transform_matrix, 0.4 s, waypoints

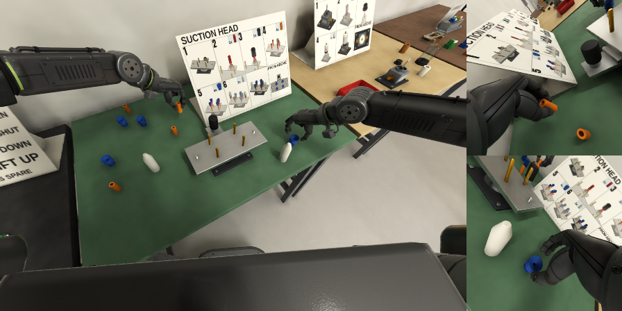R 495 -245 50, 0 0 -100, 73 68 0, 41, tips 13 12 104, 20 66 106, 5 67 105, -8 34 55, -18 33 50. L 611 155 98, 1 0 -100, -68 74 -1, 8, tips 12 -29 105, 20 -50 106, 5 -50 105, -8 -35 50, -18 -34 45. Base. Camera 124 -5 510, 54 -4 -84, -7 -100 0
right matrix: -0.678 0.735 0.002 0.495 0.735 0.678 0.000 -0.245 -0.001 0.001 -1.000 0.050; gripper: 0.041; thumb: 0.013 0.012 0.104; index: 0.020 0.066 0.106; middle: 0.005 0.067 0.105; ring: -0.008 0.034 0.055; little: -0.018 0.033 0.050
left matrix: -0.737 -0.675 0.007 0.611 -0.675 0.737 -0.001 0.155 -0.005 -0.006 -1.000 0.098; gripper: 0.008; thumb: 0.012 -0.029 0.105; index: 0.020 -0.050 0.106; middle: 0.005 -0.050 0.105; ring: -0.008 -0.035 0.050; little: -0.018 -0.034 0.045
base: 0.000 0.000 0.000

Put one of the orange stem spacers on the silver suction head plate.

right matrix: -0.678 0.735 0.002 0.495 0.735 0.678 0.000 -0.245 -0.002 0.001 -1.000 0.050; ring: -0.009 0.033 0.056; little: -0.018 0.033 0.049
left matrix: -0.904 -0.427 0.004 0.535 -0.427 0.904 0.003 0.022 -0.005 0.001 -1.000 0.162; gripper: 0.000; thumb: 0.013 -0.037 0.103; index: 0.019 -0.045 0.104; middle: 0.005 -0.048 0.105; little: -0.018 -0.034 0.046
